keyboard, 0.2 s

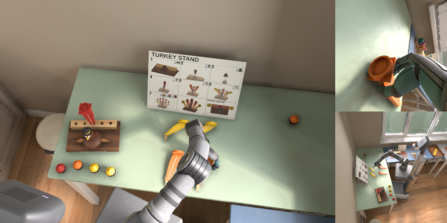R 141 1449 441, -19 93 -30, 90 4 -44, 38, tips 13 13 104, 18 64 105, 3 64 105. Base. Camera 1474, -2 90 43, 100 2 0

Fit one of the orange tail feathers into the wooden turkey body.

> a12 r31 w7 i2 q1 l2 x15
